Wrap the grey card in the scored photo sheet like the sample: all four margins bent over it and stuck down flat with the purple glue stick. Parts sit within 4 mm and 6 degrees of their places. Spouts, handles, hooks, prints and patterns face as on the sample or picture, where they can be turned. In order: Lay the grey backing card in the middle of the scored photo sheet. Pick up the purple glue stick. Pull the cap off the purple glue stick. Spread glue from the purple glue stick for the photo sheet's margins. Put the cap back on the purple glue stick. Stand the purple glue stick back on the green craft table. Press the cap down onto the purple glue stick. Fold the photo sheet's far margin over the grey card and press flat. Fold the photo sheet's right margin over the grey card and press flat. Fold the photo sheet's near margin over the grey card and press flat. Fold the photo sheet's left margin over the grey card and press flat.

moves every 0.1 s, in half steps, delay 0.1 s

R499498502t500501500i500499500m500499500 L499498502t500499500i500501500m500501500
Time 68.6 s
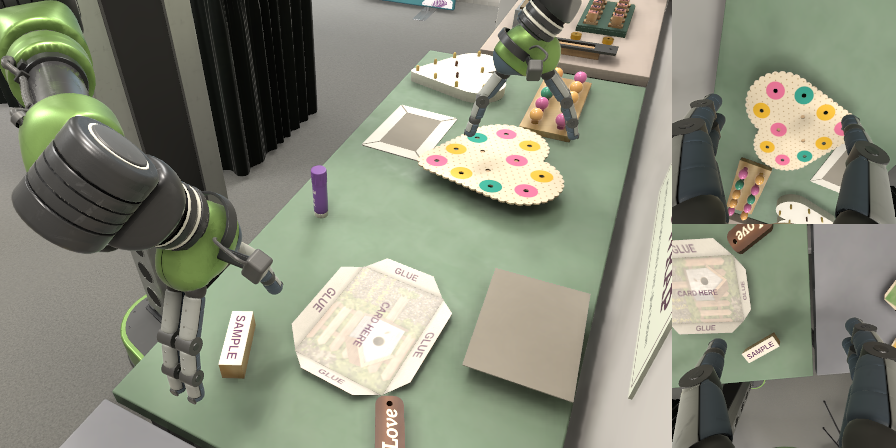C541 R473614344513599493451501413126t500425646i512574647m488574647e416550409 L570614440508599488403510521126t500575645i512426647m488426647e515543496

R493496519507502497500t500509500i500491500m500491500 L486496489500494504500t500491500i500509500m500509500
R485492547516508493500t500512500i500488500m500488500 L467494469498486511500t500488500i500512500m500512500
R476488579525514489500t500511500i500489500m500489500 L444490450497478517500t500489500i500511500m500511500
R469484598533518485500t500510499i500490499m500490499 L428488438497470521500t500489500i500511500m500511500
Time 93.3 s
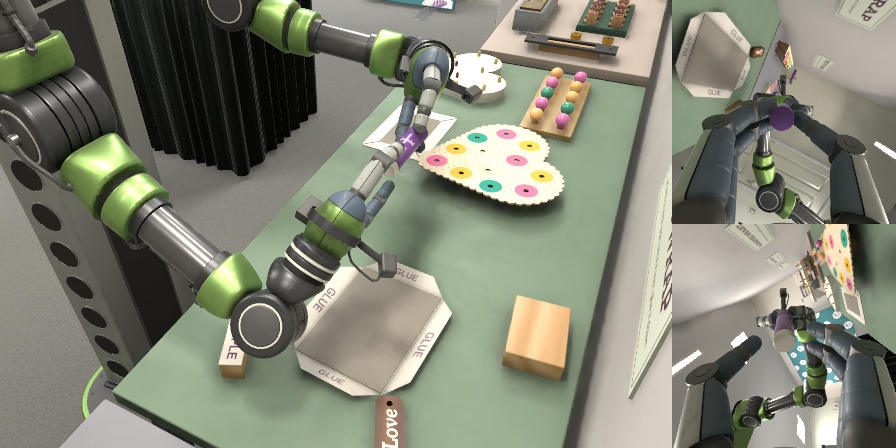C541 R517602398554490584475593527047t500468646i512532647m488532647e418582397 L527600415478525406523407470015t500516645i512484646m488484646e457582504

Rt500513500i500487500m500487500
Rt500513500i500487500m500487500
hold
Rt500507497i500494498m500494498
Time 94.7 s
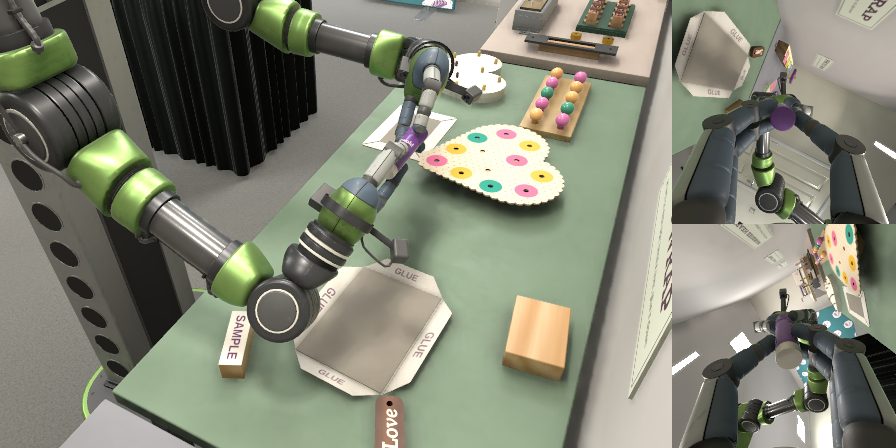C541 R519602402553490584474593527013t500485644i512516646m488515646e419582398 L527600414478525406523407470015t500517645i512484646m488484646e457582504

R492500489 L505496514
R483502477 L513496525
R476504468 L522496533502500499500
R475506466494500502500 L521502529505502496500
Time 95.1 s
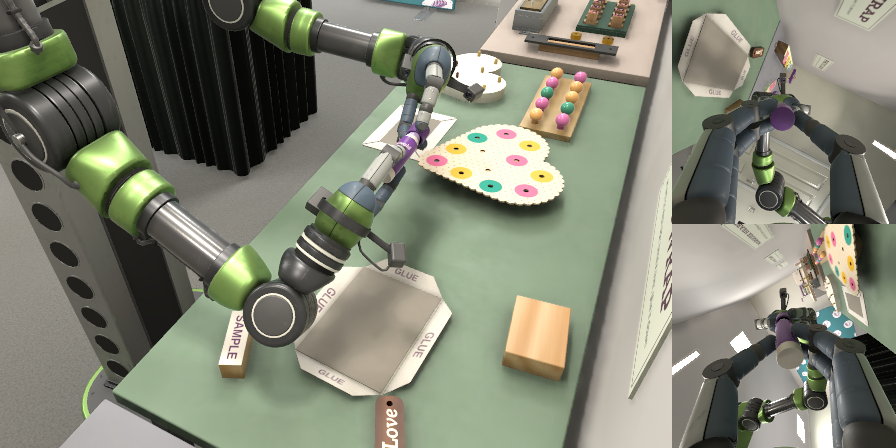C541 R518602400553490584475593527013t500486644i512516646m488515646e419581398 L528599417478525406523407470015t500517645i512484646m488485646e457582504

R477512472486500508500 L513520500513504488500
R479518478473500515500 L505540469521506477500
R479524485465498521500 L497556442526508471500
R479526488461498524500 L495564432531508467500
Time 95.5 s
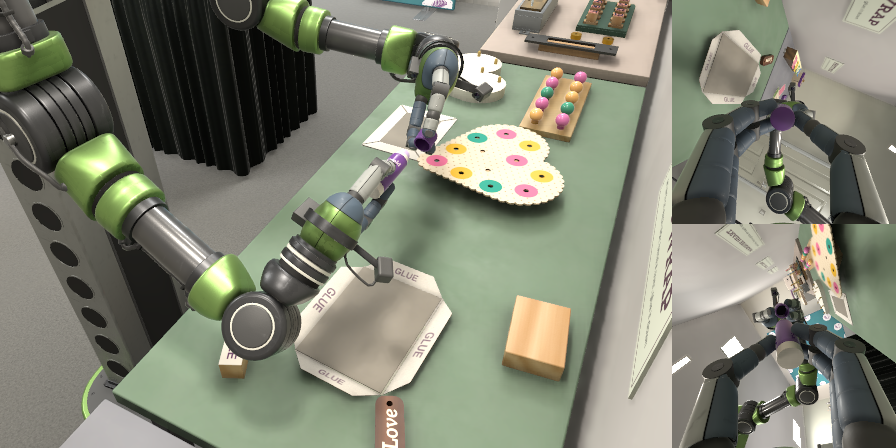C541 R514605395553504584468593515013t500486644i512516646m488515646e416582398 L530605414478536409513409461015t500517645i512484646m488485646e462581503

R482528489459498525500 L494566428534508465500
R483528490459500525500t500520491i500479491 L494566428534508465500
R483528490459500525500 L492566429534510465500
R484526492459498525500 L492566429534510465500
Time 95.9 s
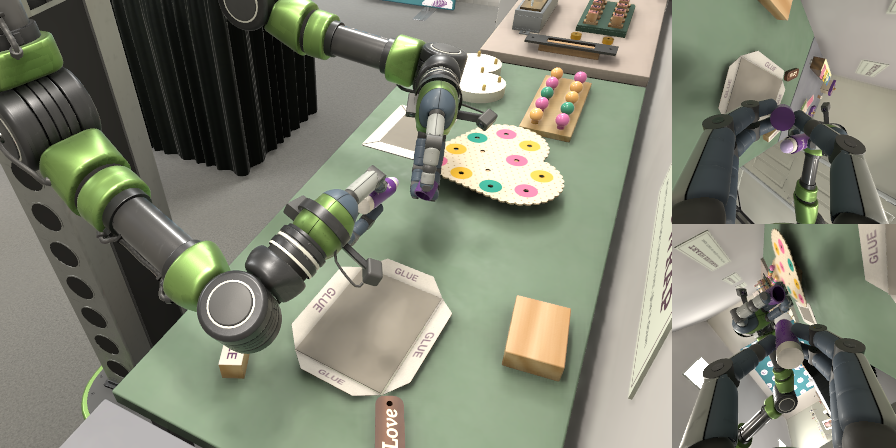C541 R511611393550532580454589493013t500485644i512516646m488515646e412583400 L530617402483557420493418443015t500517645i512484646m488485646e467580497

R484526492459498525500 L492566429534510465500
R484526492459498525500 L494566428534508465500
R482526493459498525500 L494566428534508465500
R482526493459498525500 L493566430532508466500
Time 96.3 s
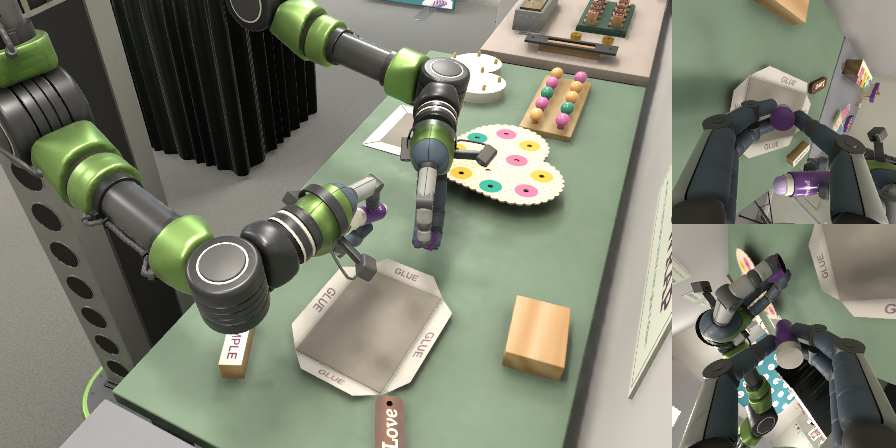C541 R509616391543555572443578475013t500485644i512516646m488515646e410583402 L529628391491572432476432431015t500517645i512484646m488485646e470578492

R482528493459498525500 L492556439527508470500
R485528493459500525500 L494544452522506476500
R485528493458500524500 L496526471
R484528495458498524500
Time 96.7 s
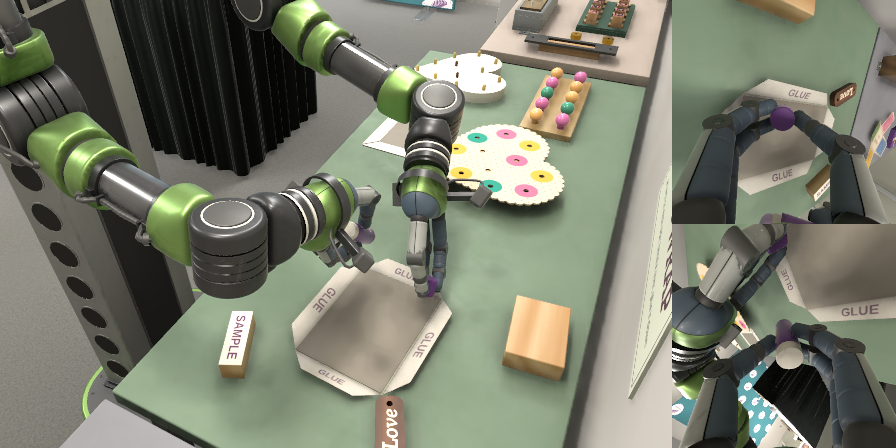C541 R506622390533576556433561457013t500485644i512516646m488515646e408583404 L529638381501583444463449423015t500517645i512484646m488485646e474574483

R482528496459498525500 L499502498500500497500
R485528496461498524500
R488524497465500521500
R490520497472500516500 L497498502500500500500
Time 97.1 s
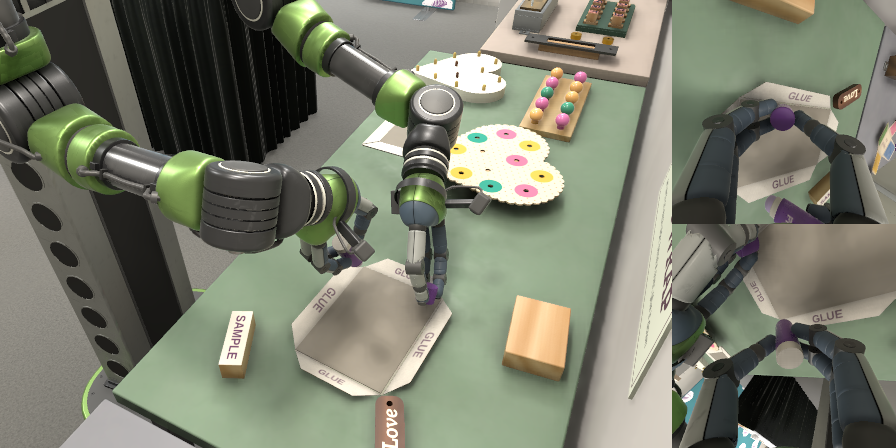C541 R503628388519592534426536444013t500485644i512516646m488515646e406583406 L529639380503584445462450422015t500517645i512484646m488485646e474573481

R493512498483500510500
hold
hold
hold
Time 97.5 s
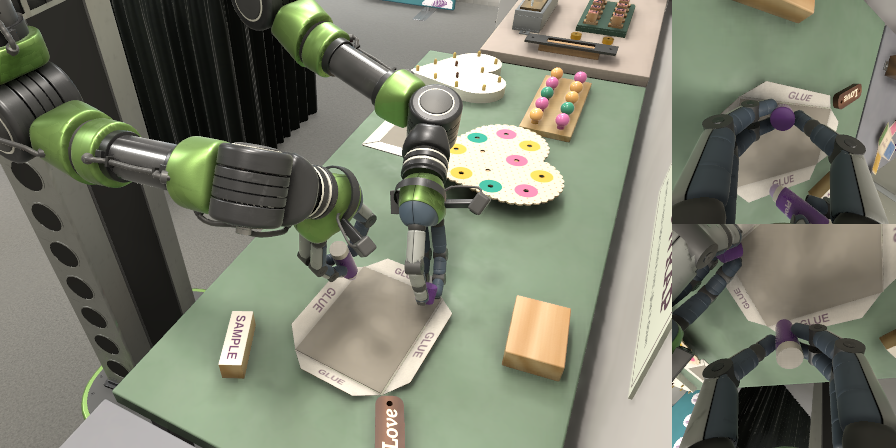C541 R502630387515595527424528441013t500485644i512516646m488515646e406583406 L528639380502584445462450422015t500517645i512484646m488485646e474574481

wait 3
R495512544494498505500i500479490 L500514503
R490524577490496510500 L501528504
R489528576490496510500 L501532504502498499500
R493524540 L501526504
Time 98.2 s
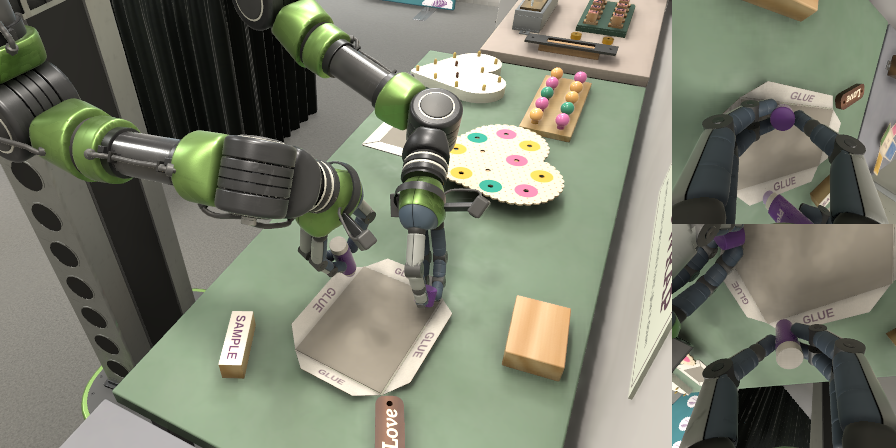C541 R501632395511597524424524439013t500485644i512516646m488515646e402583407 L528642380502584445462450422015t500517645i512484646m488485646e475573480

R482514493
R470508460
R460502440
R458498434 L497500500
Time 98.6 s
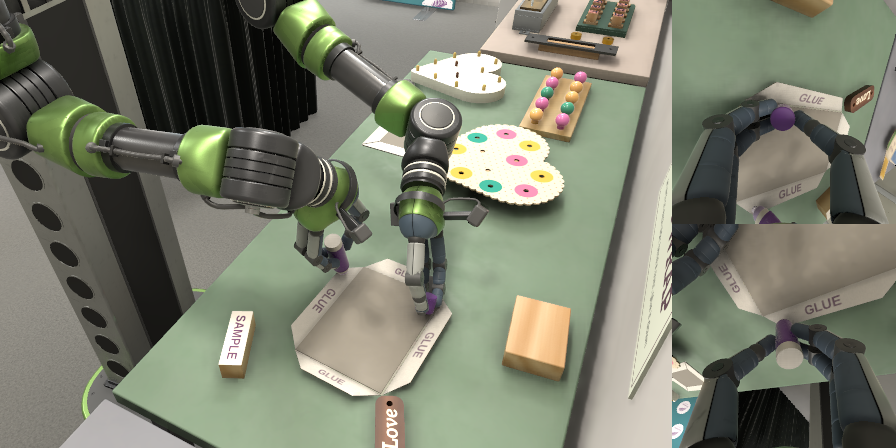C541 R499635395509597522424521439013t500485644i512516646m488515646e401583408 L529645381503584446462451422015t500517645i512484646m488485646e476572479

R456498433
R456498433
R456500433
R456498433 Li500513494m500511496
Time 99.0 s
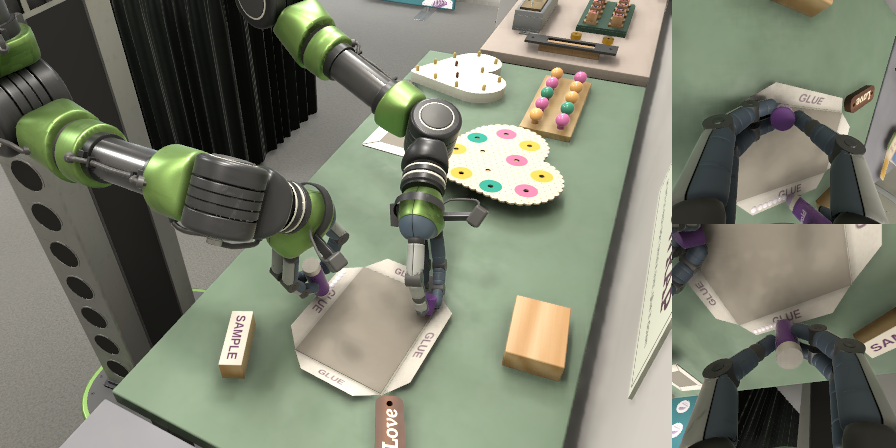C541 R491635382510597522424522439013t500485644i512516646m488515646e401583409 L529645380503584446462451421015t500517645i512484646m488485646e476572479

R457498432
R460498435497500500500
R472492451486502498500
R485484469474504495500
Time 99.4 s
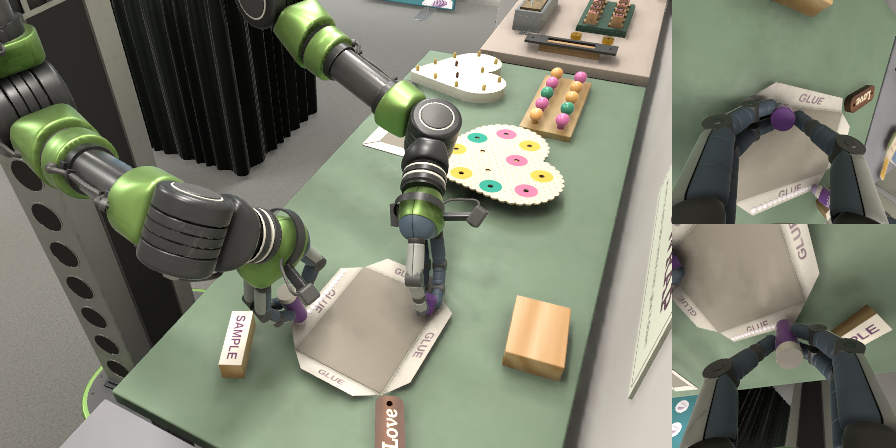C541 R484635371510597522424522439013t500485644i512516646m488515646e403583408 L529645380503584446462451421015t500517645i512484646m488485646e476572479

R495484484465504493500
R500490487462506493500
R502496489461506491500
R502500489463506490500
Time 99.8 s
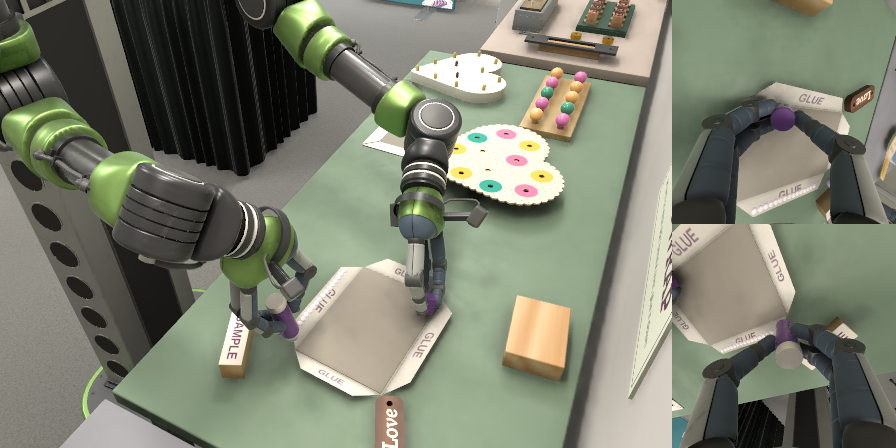C541 R483633366514599506423514438013t500485644i512516646m488515646e399583412 L529645380503584446462451421015t500517645i512484646m488485646e476572479

R502508489463504490500
R505514486464504492500
R526512478474504495500t500520492i500478490
R548504467485502496500
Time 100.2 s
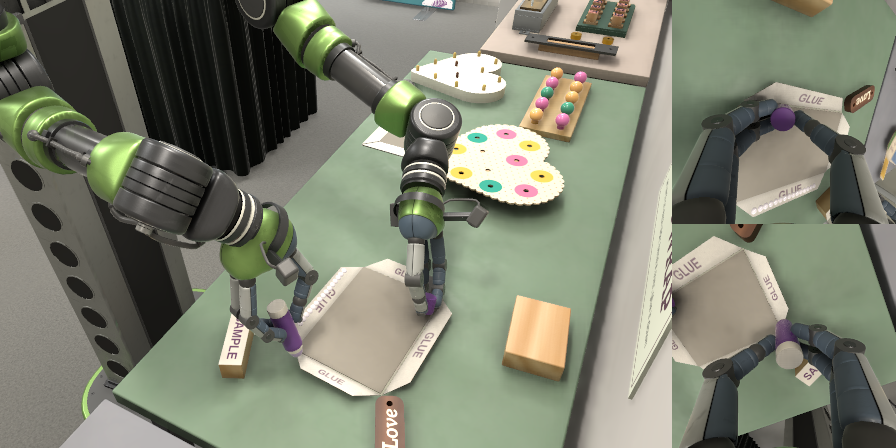C541 R484634363519597484422505438013t500485644i512516646m488515646e392582416 L529645380503584446462451421015t500517645i512484646m488485646e476572479

R565500460
R570498456
R572498457
R569496459
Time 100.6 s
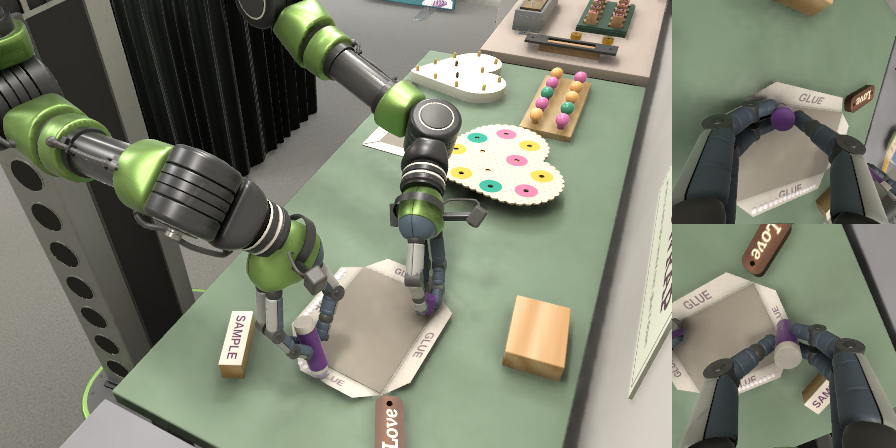C541 R493635357520595477421502438013t500485645i512515646m488515646e399583411 L529645380503584446462451421015t500517645i512484646m488485646e476572479

R564490475499502508500 L498492501
R554484492496502518500 L492484499498500497500
R550484508495502524500 L457478479495498486500
R545490514493502528500 L416478457491496474500
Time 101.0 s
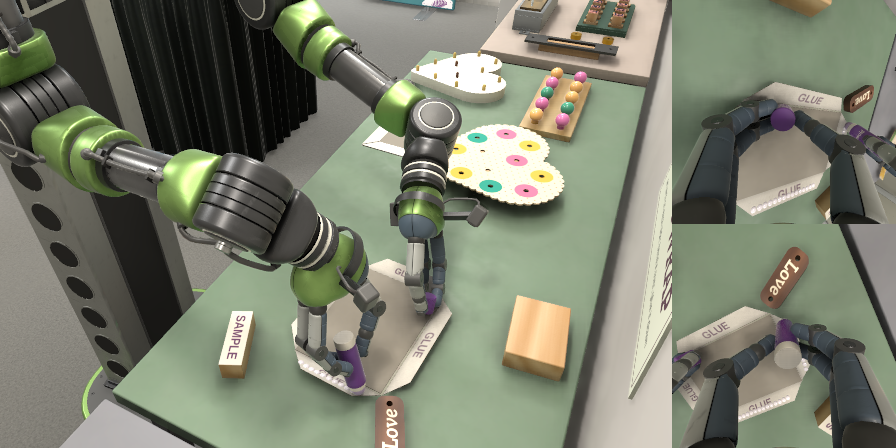C541 R504634352516596476421498439013t500485645i512515646m488515646e410583403 L528644380503584446462451421015t500517645i512484646m488485646e475573480

R545494514493502528500 L386484443488494464500
R545496514493502528500 L376490440489494461500
R547498513493504525500 L395500448489494466500
R547500513493504525500 L421508461491496474500
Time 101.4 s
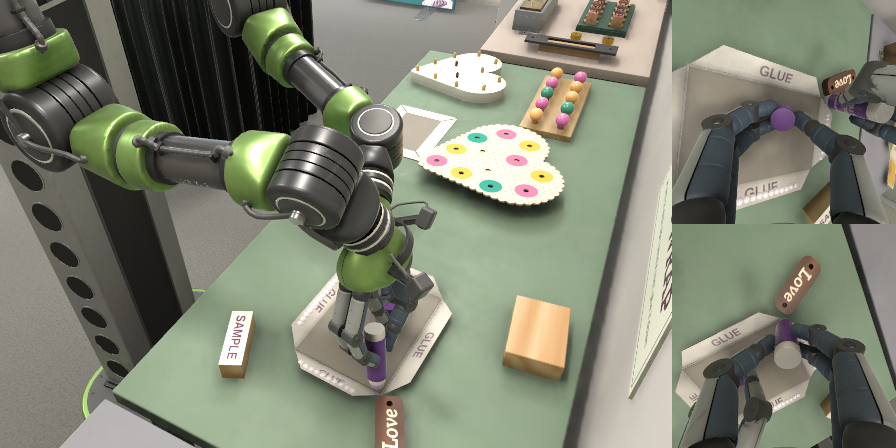C541 R512633353499596473422483440013t500485645i512515646m488515646e421581398 L513641372519579442456454423015t500517645i512484646m488485646e462578484

R547508513493504528500 L456516478
R546512516495502526500 L478518491498498494500
R545510534496502518500 L494514499
R542504551
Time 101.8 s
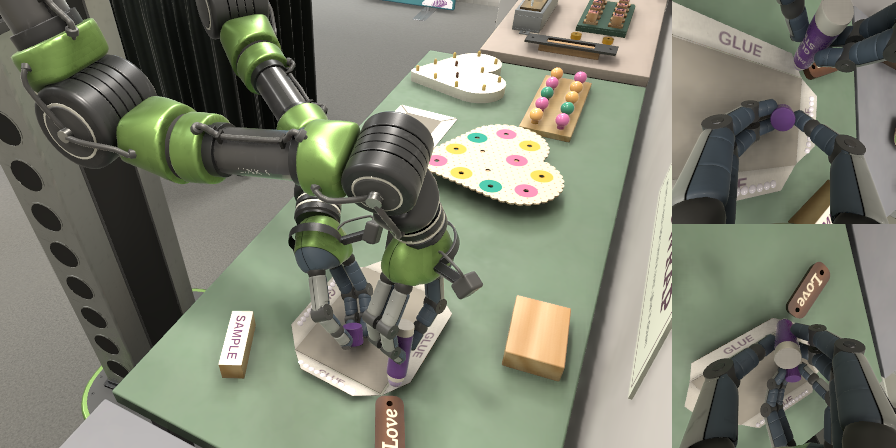C541 R521635355482593469425467443013t500485645i512515646m488515646e438576394 L503644366530575440453457423015t500517645i512484646m488485646e457579485

R540500565
R541498569
R542498571
R539498570
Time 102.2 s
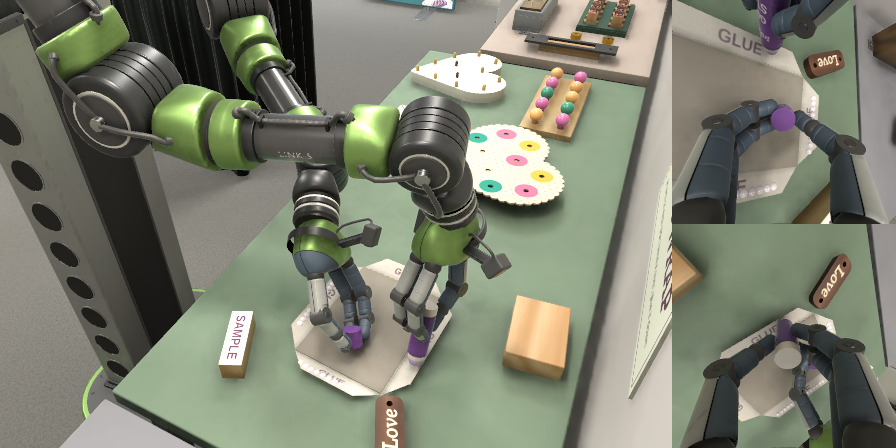C541 R527635364480593468425465444013t500485645i512515646m488515646e442575396 L503644366530574440452457423015t500517645i512485646m488485646e457579484

R541498569 Lt500484493i500512495m500510496
R539498570
R542498571
R540496567503500500500
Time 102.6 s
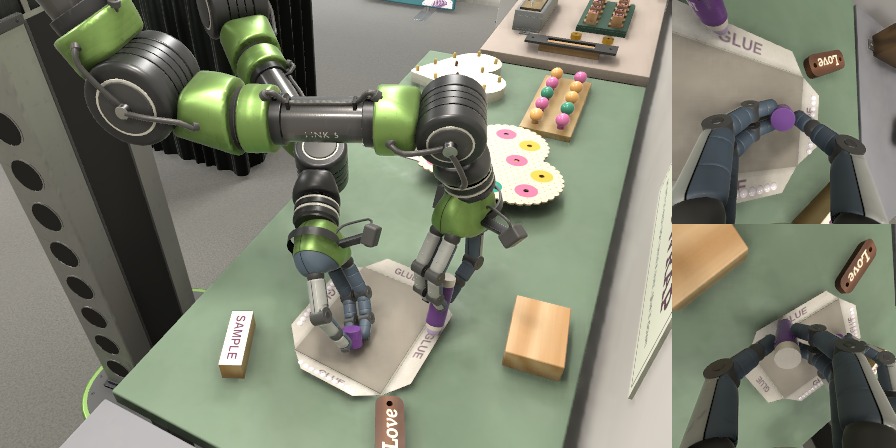C541 R535635378480593468425465444013t500485645i512515646m488515646e449572400 L503644366530574440452457423014t500517645i512484646m488485646e457579484

R526490553512500503500
R512484533525502507500
R500484520535502507500
R495488514538502507500
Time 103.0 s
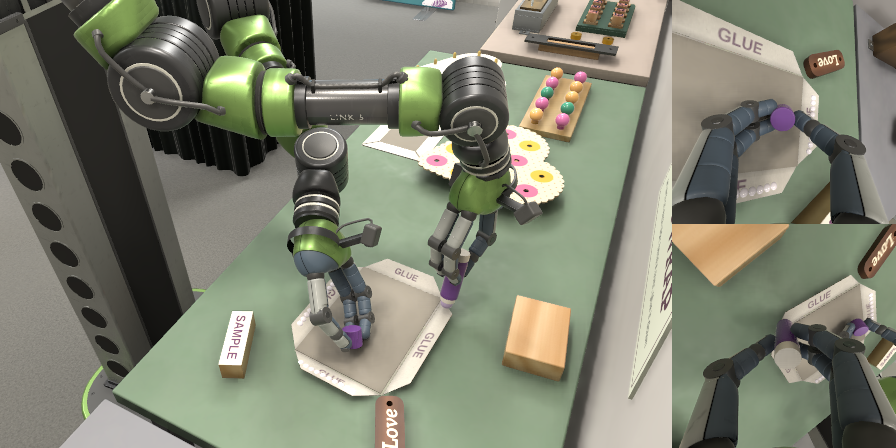C541 R540634386478594474426466442013t500485645i512515646m488515646e453570401 L503644366530574440453457423014t500517645i512484646m488485646e457579484

R495494514539502509500
R496498515539504509500
R495506514539504509500
R492512516536504508500
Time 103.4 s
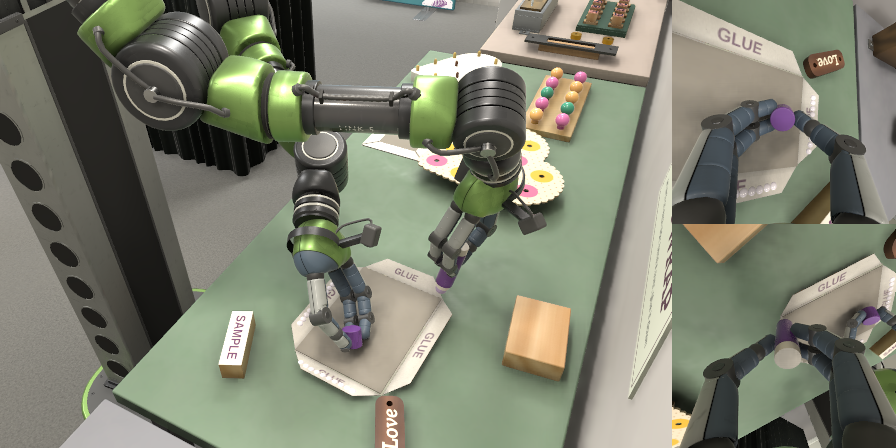C541 R539633389473596498426478436013t500485645i512515646m488515646e457566395 L503644366530574440452457423014t500517645i512484646m488485646e457579484

R471510524526502505500
R450504537
R432502543
R426500547
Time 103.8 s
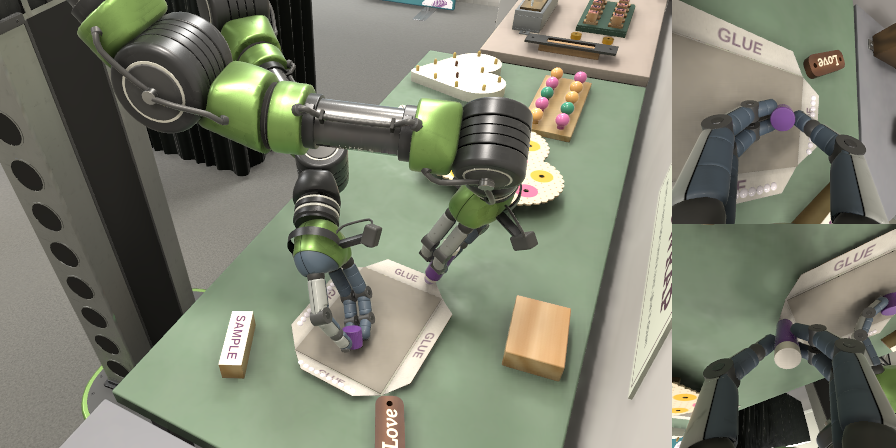C541 R534635394470595512426485434013t500485645i512515646m488515646e452570396 L503644366530574440453457423014t500517645i512484646m488485645e457579485

R426500547
R430496544
R459484528
R490470510
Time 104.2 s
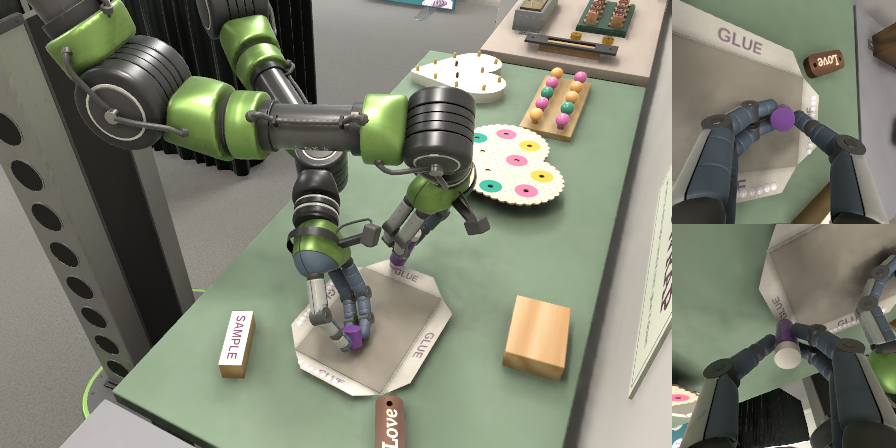C541 R523635401470595512426485434013t500485645i512515646m488515646e442575399 L503644366530574440452457423014t500517645i512484646m488485645e457579484

R507472500
hold
hold
hold
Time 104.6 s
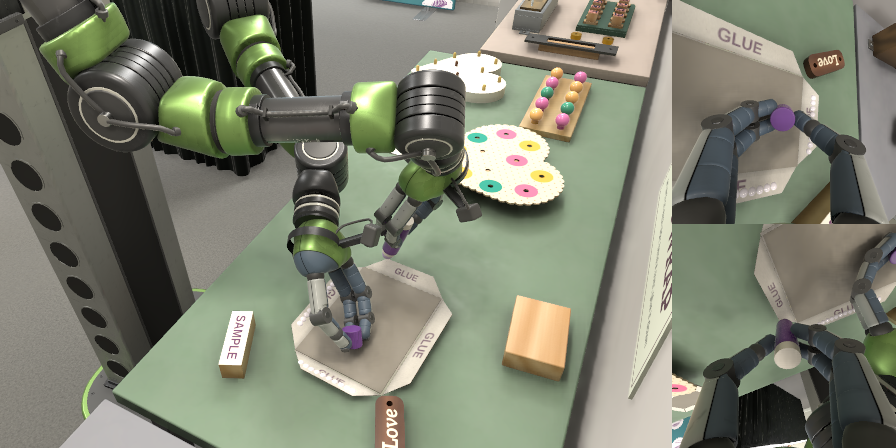C541 R522631402470595512426485434013t500485645i512515646m488515646e441576400 L503644366530574440453457423014t500517645i512484646m488485645e457579484

hold
R493504498508502497500
R488512497515504494500
R482516493523506491500
R482518493523508491500
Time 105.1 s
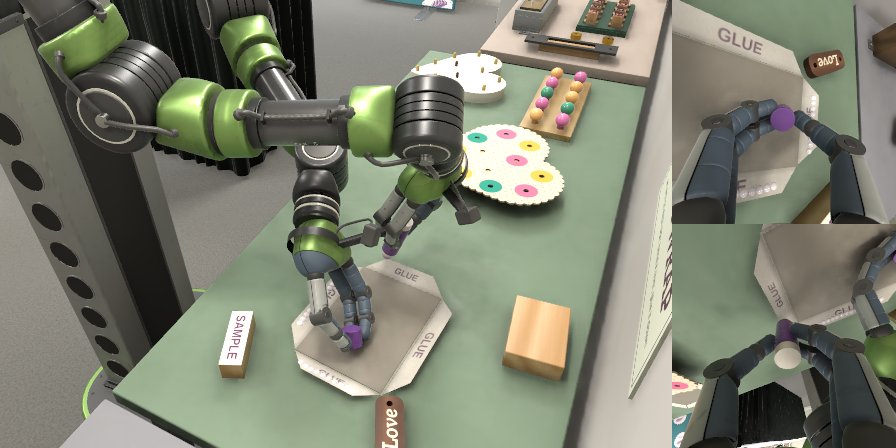C541 R521632401471594516425488434013t500485645i512515646m488515646e440576399 L503644366530574440453457423014t500517645i512484646m488485645e457579484

R485516493518506494500i500478489m500484494
R496514495
R521510485
R547504473
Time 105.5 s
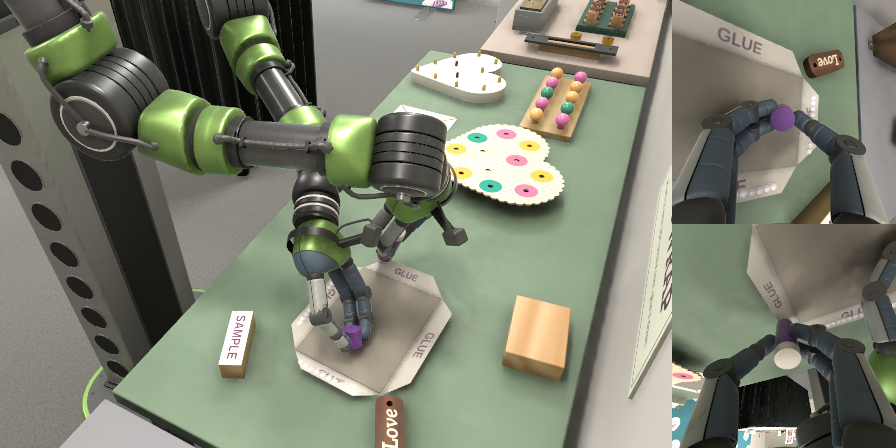C541 R520635400476593528423499436013t500485645i512515646m488514646e437577397 L503644366530574440452457423015t500517645i512484646m488485645e457579484

R566500461
R570498456
R571498455 Lm500509497
R567496456499500496500
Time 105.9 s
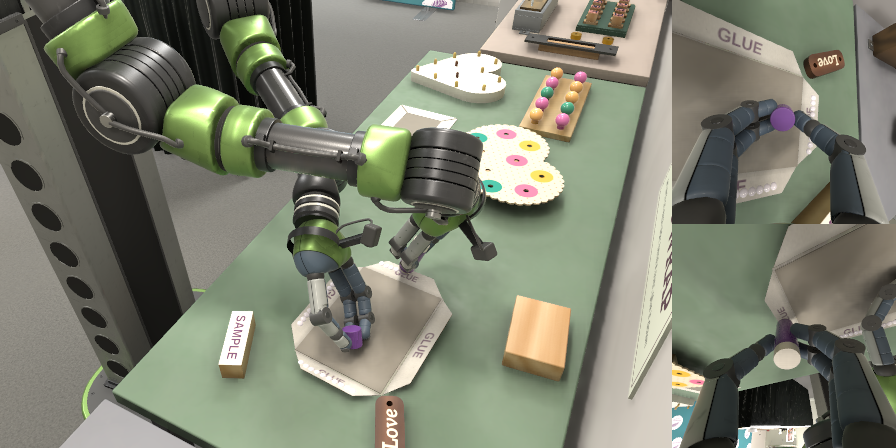C541 R530636393475593528423499436013t500484645i512515646m488514646e451570392 L503644366530574440453457423014t500517645i512484646m488485645e457579484

R540488460497502485500
R513482463496504471500
R488484467493506460500
R479488468492506456500
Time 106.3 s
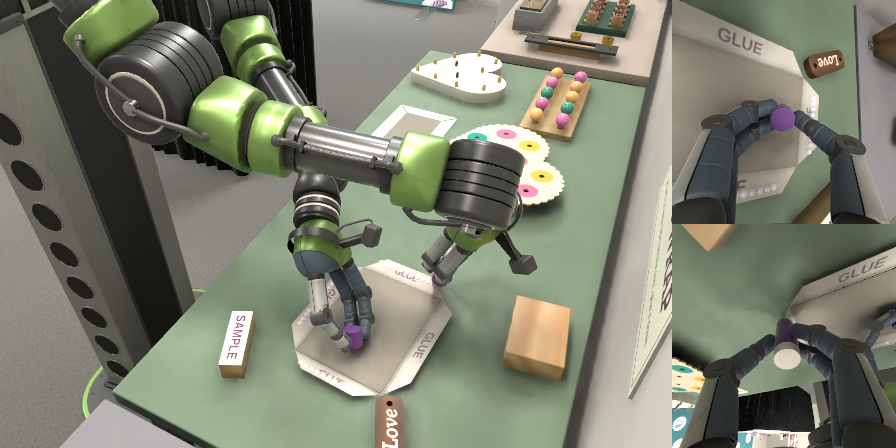C541 R537634386485595527422506437013t500484645i512515646m488514646e449570390 L503644366530574440453457423014t500517645i512484646m488485645e457579485

R476494468492506456500
R479498468494506458500
R481506467494506458500
R479514465495506459500
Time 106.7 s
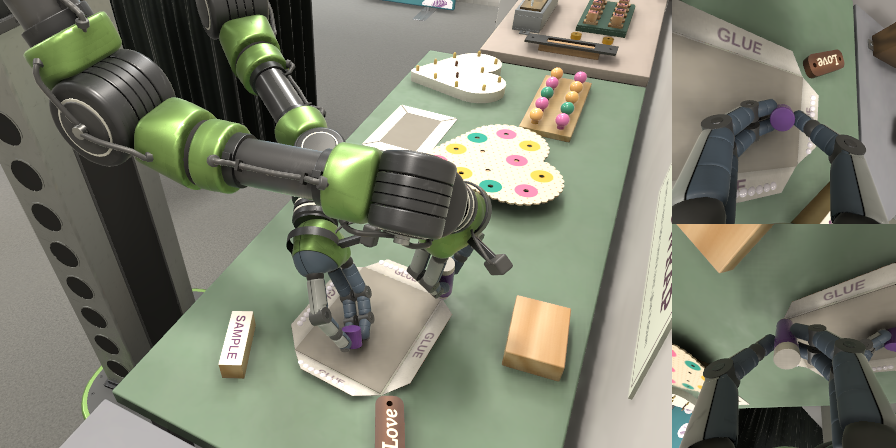C541 R535633381508597523423521439013t500484645i512515646m488514646e438576392 L503644366530574440452457423015t500516645i512484646m488485646e457579484

R472512456496504471500
R464506445
R459500438
R457500435
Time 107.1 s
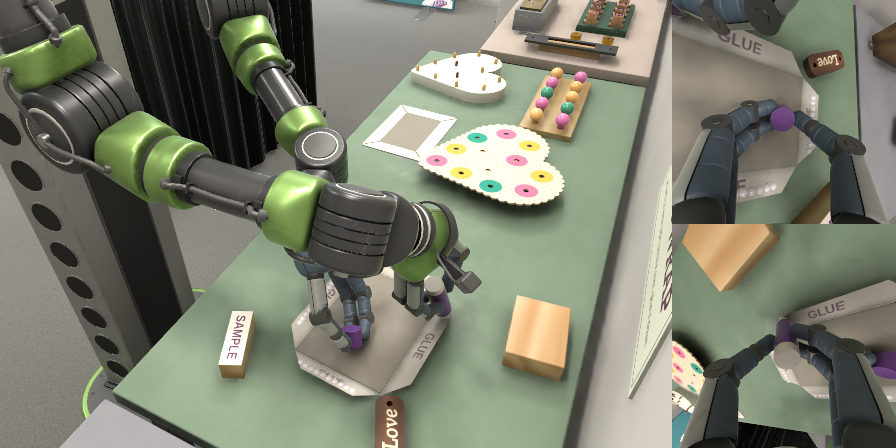C541 R530635372527594520427534441013t500484645i512515646m488514646e427579393 L503644366530574440452457423015t500516645i512484646m488485646e457579484

R457500435
R456500433
R456498433
R456498433
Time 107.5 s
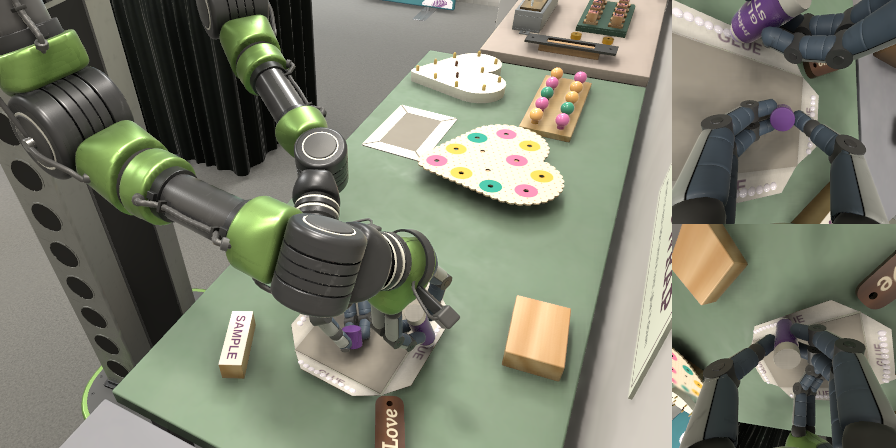C541 R524635362527594521427534441013t500484645i512515646m488514646e426579391 L503644366530574440452457423015t500516645i512484646m488485646e457579484

R456498433
R459496438
R471482457
R485466479
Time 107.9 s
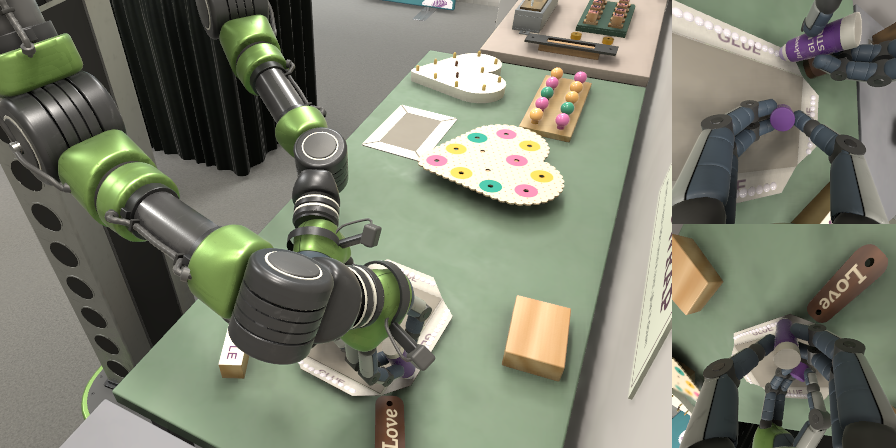C541 R516635350527594521427534441013t500484645i512515646m488514646e425579387 L503644366530574440452457423015t500516645i512484646m488485646e457579484

R494468495
hold
hold
hold
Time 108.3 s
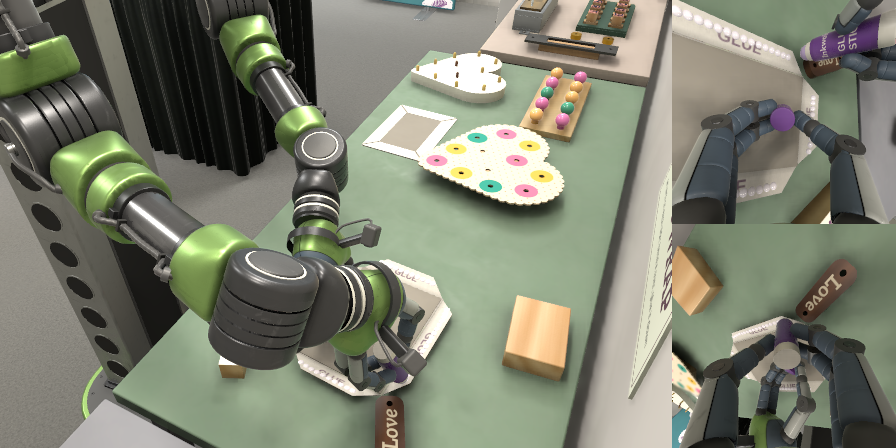C541 R514631347527594520427534441013t500484645i512515646m488514646e425579386 L503644366530574440452457423015t500516645i512484646m488485646e457579484

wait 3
R501496502
hold
Rt500521490
R500498503
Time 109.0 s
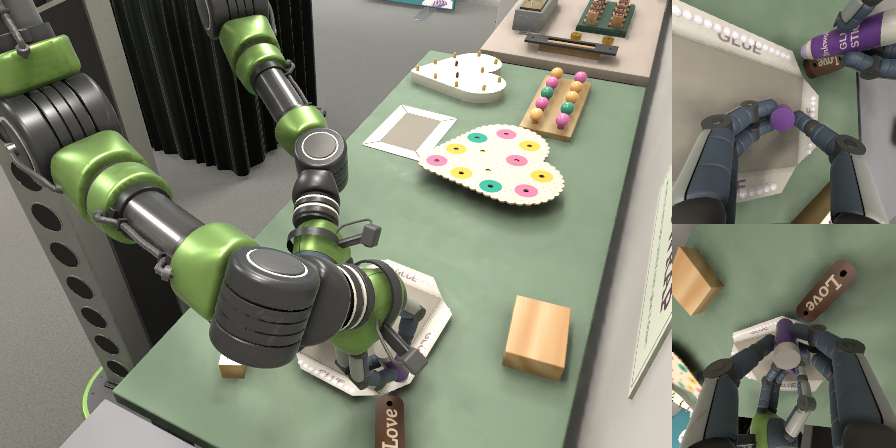C541 R515631347527594520427534441013t500485645i512515646m488514646e425578386 L503644366530574440452457423015t500516645i512484646m488485646e457579484

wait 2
R500482503511500494500 L499478506494502509500
R498464504520500487500 L504454512487502520500
R497448510531500482500 L515436531480502530500
R494444519537498480500 L526432555478502534500
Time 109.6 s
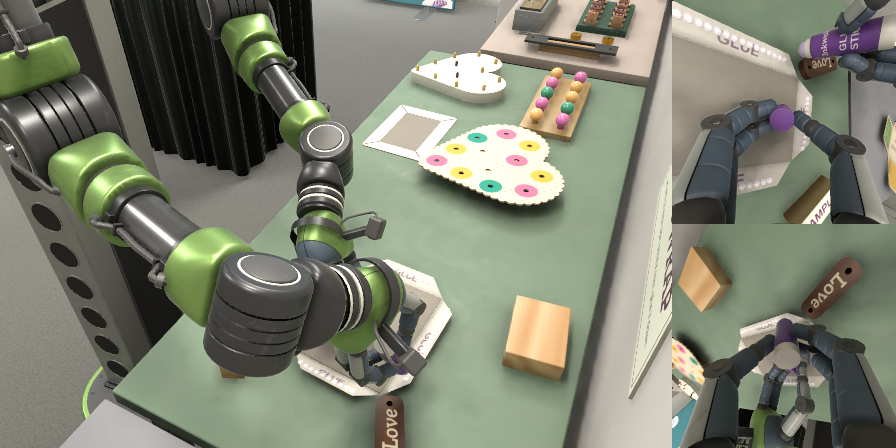C541 R515627348530591527428541443013t500485645i512515646m488514646e425578385 L503640367524574437455451425015t500516645i512484646m488484646e457579486

R493448535542498479500 L533432572476502538500
R493454548543498478500 L538436579474502539500
R493464558545498477500 L539438580474500539500
R493468565545498477500 L538440579474500539500
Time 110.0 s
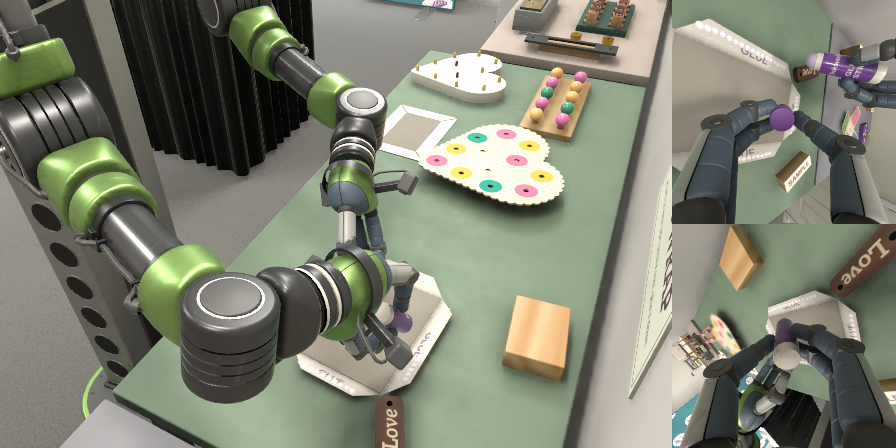C541 R514619354541578548435562455013t500485645i512515646m488514646e424578384 L509629378508568427467432434015t500516645i512484646m488484646e457581494

R494472566545498477500 L538440579477502539500
R494474569542498476500 L538440579476502538500
R494476569542498476500 L538440579476502538500
R494474569542498476500 L537442577474502539500
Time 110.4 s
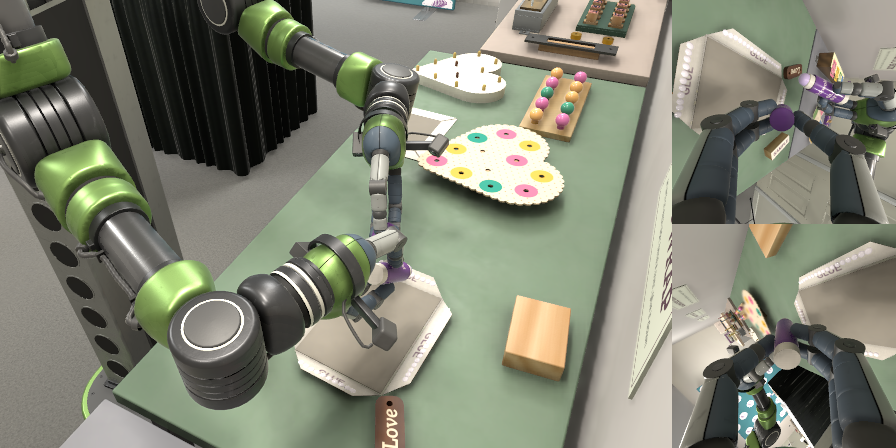C541 R514613365549557566446579473013t500485645i512515646m488514646e421580387 L515619391493557418484418445015t500516645i512484646m488484646e456582499

R494474569545498477500 L537440577475502541500
R494474569545498477500 L538442579477502539500
R494476569545498477500 L538442579476502538500
R495476571543498478500 L536444575477500537500
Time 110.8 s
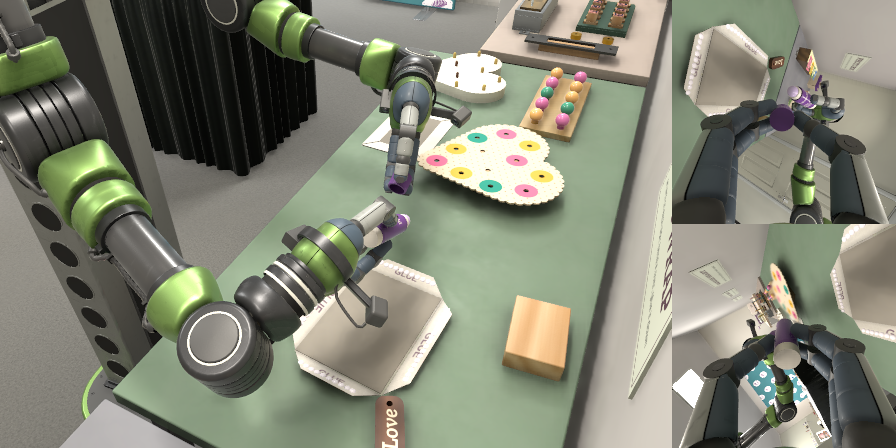C541 R513609377555531578457590494013t500485645i512515646m488514646e418581392 L522608404480541411504410457015t500516645i512484646m488484646e458582502

R495476571542498476500 L530450565479500533500
R493476572541498477500 L522460551483500525500
R494480562537498480500 L514474532489502516500
R496482548529498486500 L505488516
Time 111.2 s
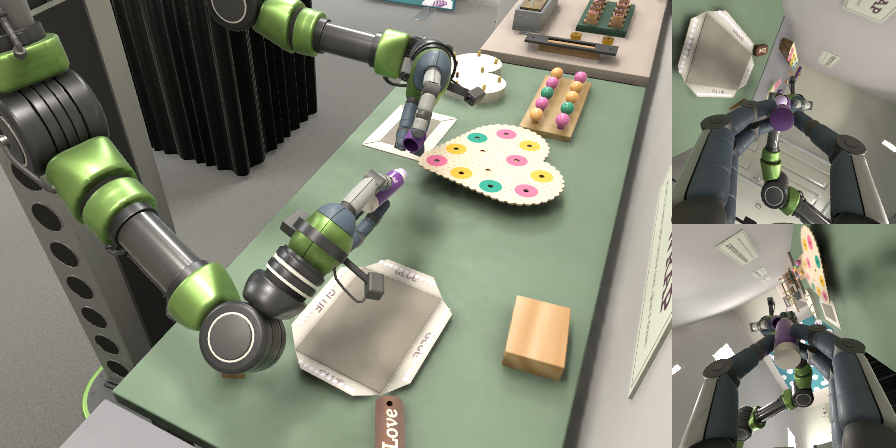C541 R513604389556503583470594517013t500485645i512515646m488514646e416582396 L527600414474527407521408468015t500516645i512484646m488484646e459582503

R497490530518500491500
R498494514509500496500
hold
hold
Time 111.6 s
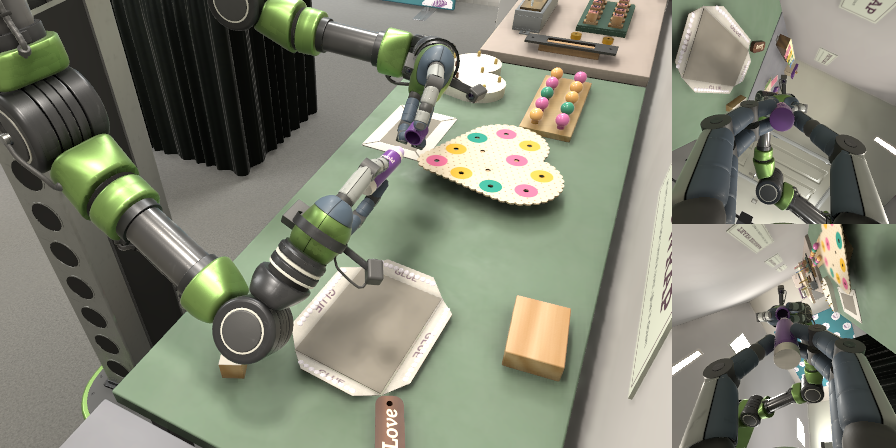C541 R512602394555491583474593527013t500485645i512515646m488514646e416582398 L527599415473525407523408469015t500516645i512484646m488484646e460582504

hold
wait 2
R511498512500494497500 L500500500498504501500
R522498523502490496500 L500500500498508504500
R528498531 L500498500498508504500
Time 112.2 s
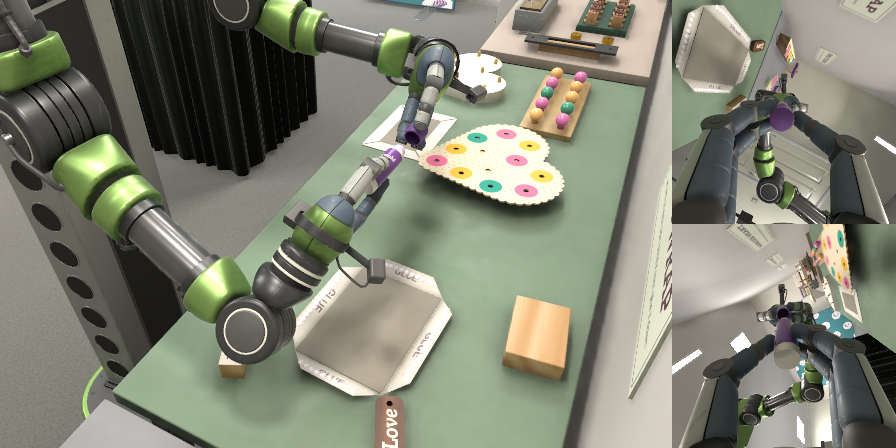C541 R513602395554490584475593527013t500485645i512515646m488514646e416582398 L527599415472524407523408469015t500516645i512484646m488484646e460582503

R524498532502494499500 L500498500498506501500
R520496530
R513494528 L497498502
R511494524
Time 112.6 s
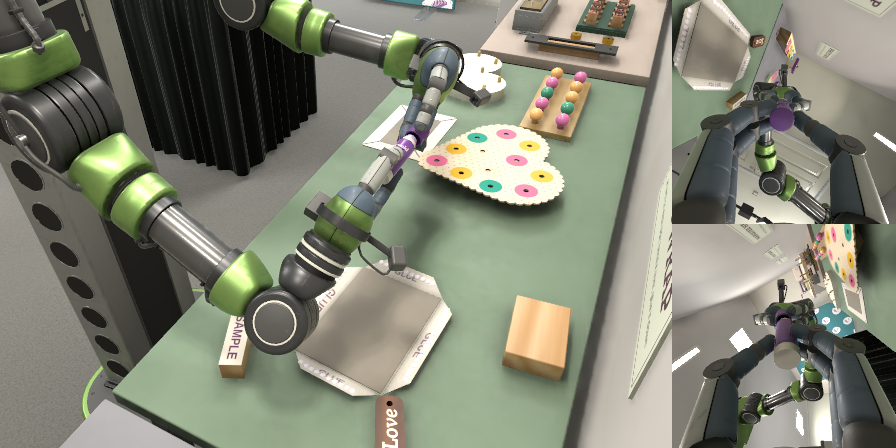C541 R518602400551489585475593527013t500485645i512515646m488514646e421581397 L527599415469523408523408469015t500516645i512484646m488484646e462581502

R509496518
hold
R503498508
hold
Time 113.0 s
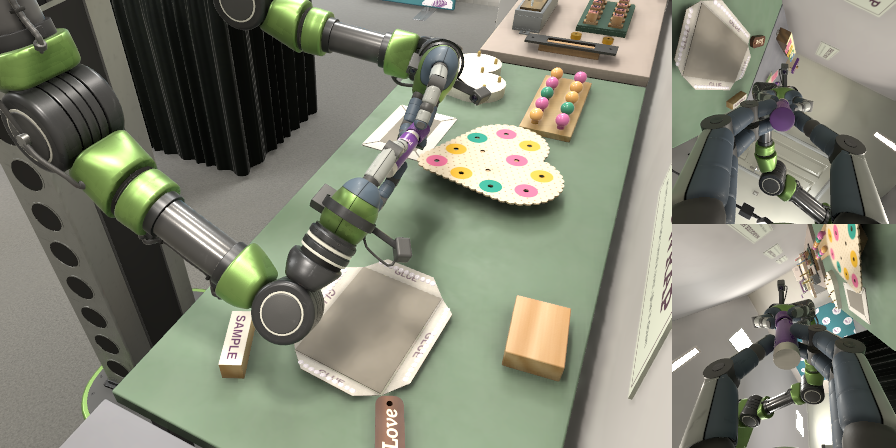C541 R519601402551489585475593527013t500485645i512515646m488514646e421581397 L528599416469523408523408469015t500516645i512484645m488484646e463581503

hold
hold
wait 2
L492500493t500492497i500507498m500506499
L492500489t500499500i500501500m500501500
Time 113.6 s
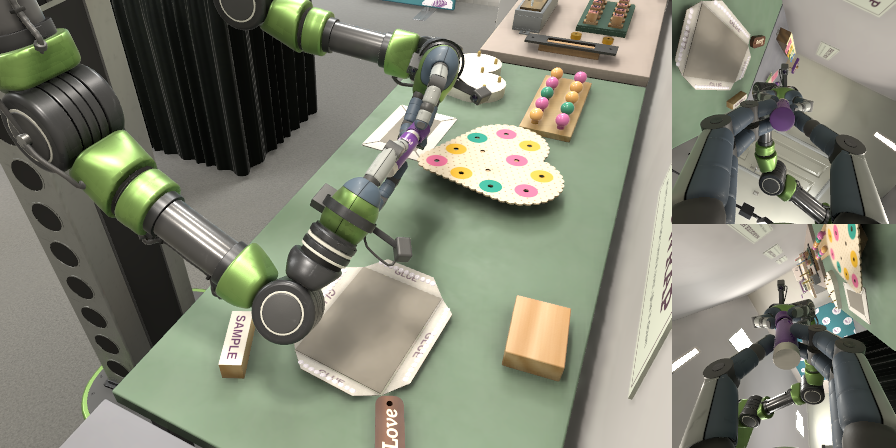C541 R519601403551489585475593527013t500485645i512515646m488514646e421581397 L528599416469523408522408469015t500516645i512484645m488484646e463581503

L482504476498496501500t500502500i500499500m500499500
L474506465497494502500t500502500i500497500m500497500
L479504471t500504500i500497500m500496500
Lt500505500i500495500m500495500
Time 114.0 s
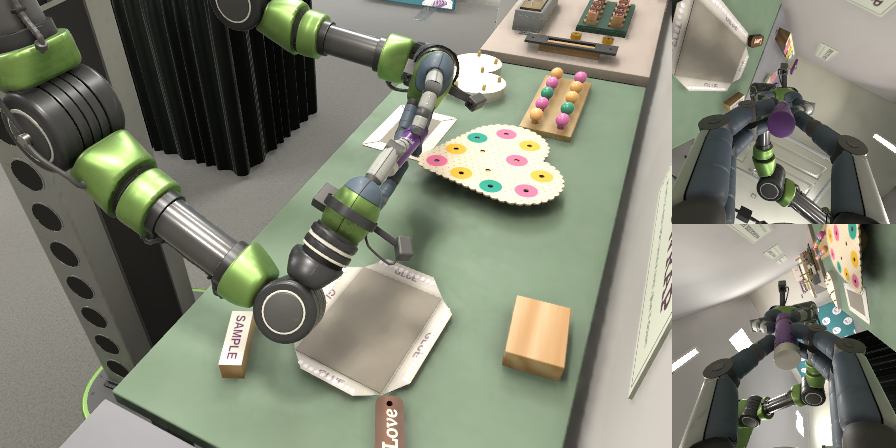C541 R519601403551489585475593527013t500485645i512515646m488514646e421581397 L525600412470522407524408470020t500519645i512481646m488481646e461581502

Lt500505500m500495500
Lt500504500
L498500501
Li500499501
